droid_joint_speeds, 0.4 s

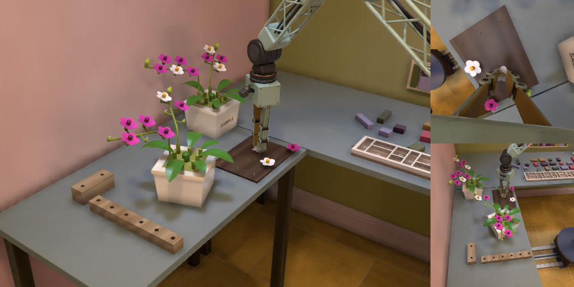R joints 20 55 85 0 40 -73, 871 -304 46, -1 0 -100, 81 -59 0, 25. Torso joints 160. Camera 65 1077 921, 51 -71 -49, -81 -59 1

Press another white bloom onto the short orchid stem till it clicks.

[0.00, 0.01, 0.00, 0.00, -0.01, 0.00, 0.86, 0.000]
